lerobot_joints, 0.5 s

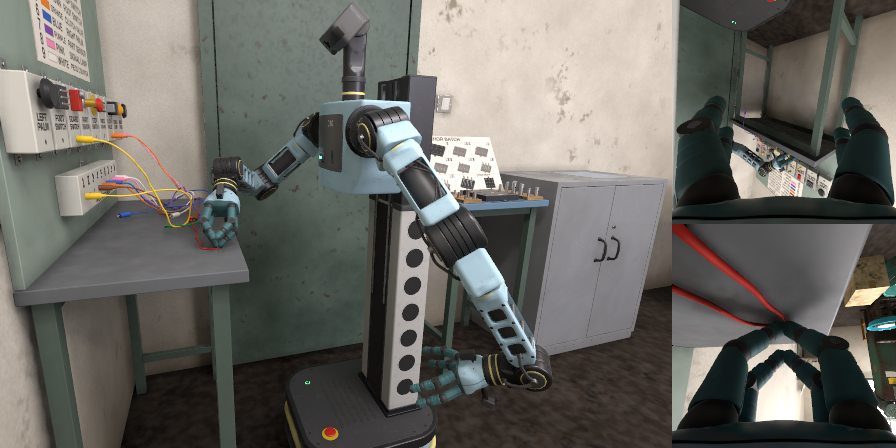R joints 41 26 -59 114 55 -60 -97, 420 89 847, 20 72 -67, -96 27 -1, 0, tips 18 -5 132, 19 4 131, -19 5 133, -19 -4 133. L joints -14 50 -118 43 66 97 -97, 2 365 575, 64 -67 -39, 68 72 -12, 112, tips 19 66 131, 19 -66 131, -19 -66 131, -19 66 131. Torso joints 612. Base. Camera 456 1002 1101, -33 -91 -24, -94 34 2
{"right_j1.pos": 40.6, "right_j2.pos": 26.2, "right_j3.pos": -59.1, "right_j4.pos": 113.8, "right_j5.pos": 55.4, "right_j6.pos": -60.5, "right_j7.pos": -96.8, "right_grip.pos": 0, "right_thumb_x.pos": 17.9, "right_thumb_y.pos": -4.5, "right_thumb_z.pos": 131.9, "right_index_x.pos": 18.6, "right_index_y.pos": 4.4, "right_index_z.pos": 131.1, "right_middle_x.pos": -18.6, "right_middle_y.pos": 4.7, "right_middle_z.pos": 132.7, "right_ring_x.pos": -18.6, "right_ring_y.pos": -4.5, "right_ring_z.pos": 132.9, "left_j1.pos": -13.7, "left_j2.pos": 50.1, "left_j3.pos": -117.5, "left_j4.pos": 42.6, "left_j5.pos": 66.4, "left_j6.pos": 97.5, "left_j7.pos": -97.2, "left_grip.pos": 100, "left_thumb_x.pos": 18.6, "left_thumb_y.pos": 66.0, "left_thumb_z.pos": 131.1, "left_index_x.pos": 18.6, "left_index_y.pos": -66.1, "left_index_z.pos": 131.0, "left_middle_x.pos": -18.6, "left_middle_y.pos": -66.1, "left_middle_z.pos": 131.0, "left_ring_x.pos": -18.6, "left_ring_y.pos": 66.1, "left_ring_z.pos": 131.1, "t1.pos": 611.7, "forward.pos": 0.0, "left.pos": 0.0, "turn_left.pos": 0.0}

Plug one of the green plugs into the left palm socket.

{"right_j1.pos": 43.5, "right_j2.pos": 12.0, "right_j3.pos": -64.5, "right_j4.pos": 103.5, "right_j5.pos": 48.5, "right_j6.pos": -60.5, "right_j7.pos": -92.7, "right_grip.pos": 0, "right_thumb_x.pos": 18.1, "right_thumb_y.pos": 24.6, "right_thumb_z.pos": 112.6, "right_index_x.pos": 18.6, "right_index_y.pos": -32.2, "right_index_z.pos": 101.3, "right_middle_x.pos": -18.6, "right_middle_y.pos": -35.9, "right_middle_z.pos": 99.0, "right_ring_x.pos": -18.6, "right_ring_y.pos": 36.4, "right_ring_z.pos": 99.2, "left_j1.pos": -13.7, "left_j2.pos": 50.1, "left_j3.pos": -117.5, "left_j4.pos": 42.6, "left_j5.pos": 66.4, "left_j6.pos": 97.5, "left_j7.pos": -97.1, "left_grip.pos": 100, "left_thumb_x.pos": 18.6, "left_thumb_y.pos": 66.1, "left_thumb_z.pos": 131.0, "left_index_x.pos": 18.6, "left_index_y.pos": -66.1, "left_index_z.pos": 131.0, "left_middle_x.pos": -18.6, "left_middle_y.pos": -66.1, "left_middle_z.pos": 131.0, "left_ring_x.pos": -18.6, "left_ring_y.pos": 66.1, "left_ring_z.pos": 131.0, "t1.pos": 611.3, "forward.pos": 0.0, "left.pos": 0.0, "turn_left.pos": 0.0}
